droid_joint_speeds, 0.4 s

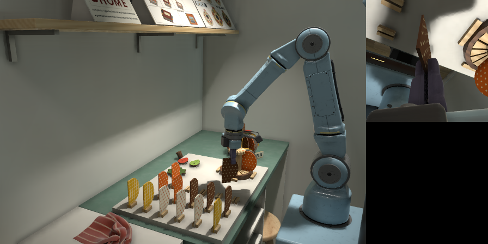R joints 0 8 6 133 -13 45 -43, 387 31 141, 0 0 -100, 62 -78 0, 2. Torso joints 453. Base. Camera 47 1084 581, 45 -86 -26, -89 -46 0

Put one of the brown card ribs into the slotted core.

[0.32, -0.10, -0.49, 0.16, 0.10, -0.07, 1.11, 1.00, 0.000, 0.000, 0.000, 0.000]
